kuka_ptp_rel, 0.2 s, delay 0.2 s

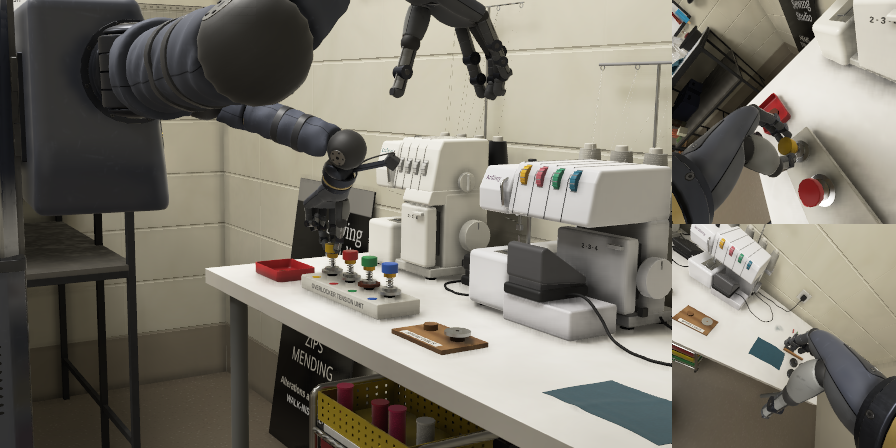R joints 92 91 -52 129 93 -93 39, 380 -362 1138, 0 0 -100, 100 0 0, 96, tips 15 -12 123, 21 106 124, 4 106 125, -13 107 122, -28 104 102. L joints 84 41 -104 90 60 -100 139, 555 317 833, 0 0 -100, -6 -100 0, 23, tips 15 -28 124, 24 -66 125, 6 -67 125, -10 -40 66, -21 -39 59. Torso joints 655. Base. Camera -169 -1252 1134, 42 90 -15, 91 -42 1

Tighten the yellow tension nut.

R: PTP_REL {A1 -0.09, A2 0.08, A3 -0.09, A4 0.12, A5 -0.07, A6 0.16, A7 0.04}
L: PTP_REL {A1 1.04, A2 2.83, A3 -2.06, A4 4.89, A5 -4.43, A6 4.82, A7 -7.07}
L: GRIP(5.6)
L: SET_thumb({thumb_x -1.1, thumb_y 6.1, thumb_z 3.3})
L: SET_index({index_x 0.4, index_y -1.1, index_z 0.8})
L: SET_middle({middle_x 0.1, middle_y -1.1, middle_z 1.1})
L: SET_ring({ring_x 0.0, ring_y 0.0, ring_z -2.6})
L: SET_little({little_x 0.3, little_y -0.5, little_z -1.7})
SET_torso({t1 0.9})
